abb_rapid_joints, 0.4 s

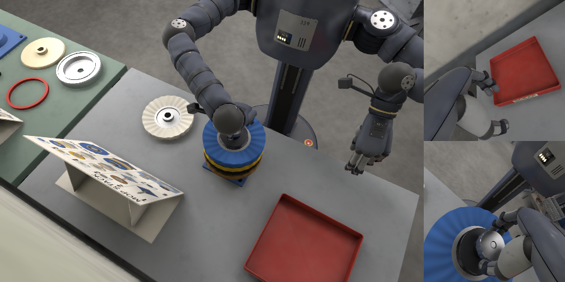R joints 97 9 -95 67 129 -111 -124, 477 -28 211, 0 1 -100, -99 -12 0, 49, tips 17 14 124, 24 78 126, 7 78 126, -10 43 55, -22 42 51. L joints 74 72 -50 132 68 -96 63, 449 301 270, 0 0 -100, -98 -19 0, 50, tips 15 -15 124, 24 -79 125, 7 -80 125, -10 -40 66, -21 -39 59. Torso joints 667. Base. Camera 948 176 994, -44 -27 -86, -48 88 -3
T_ROB_R: MoveAbsJ [97.4,8.6,-95.3,66.6,128.8,-111.3,-124.1], vmax, fine, tool0;
T_ROB_R: g_MoveTo 48.6;
T_ROB_R: Set_thumb [16.6,14.4,124.5];
T_ROB_R: Set_index [24.5,78.0,125.6];
T_ROB_R: Set_middle [6.5,78.1,125.8];
T_ROB_R: Set_ring [-10.1,43.4,55.5];
T_ROB_R: Set_little [-21.9,41.8,51.0];
T_ROB_L: MoveAbsJ [74.2,72.3,-50.4,131.8,68.2,-96.2,62.7], vmax, fine, tool0;
T_ROB_L: g_MoveTo 49.5;
T_ROB_L: Set_thumb [15.0,-14.8,124.5];
T_ROB_L: Set_index [23.8,-79.0,125.4];
T_ROB_L: Set_middle [6.8,-79.6,125.4];
T_ROB_L: Set_ring [-9.7,-40.5,65.8];
T_ROB_L: Set_little [-21.1,-39.3,59.3];
Set_torso [667.0];
Set_base [0.0,0.0,0.0];

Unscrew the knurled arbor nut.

T_ROB_R: MoveAbsJ [97.4,8.4,-95.4,66.6,128.7,-111.5,-123.8], vmax, fine, tool0;
T_ROB_R: g_MoveTo 59.5;
T_ROB_R: Set_thumb [15.2,8.8,124.5];
T_ROB_R: Set_index [23.5,84.6,125.6];
T_ROB_R: Set_middle [6.6,83.5,125.8];
T_ROB_R: Set_ring [-10.0,41.0,59.9];
T_ROB_R: Set_little [-21.9,40.8,54.0];
T_ROB_L: g_MoveTo 49.8;
T_ROB_L: Set_thumb [15.2,-14.6,124.4];
T_ROB_L: Set_index [23.8,-78.9,125.4];
T_ROB_L: Set_middle [6.8,-79.8,125.4];
T_ROB_L: Set_ring [-9.8,-40.6,65.8];
T_ROB_L: Set_little [-20.8,-39.3,59.2];
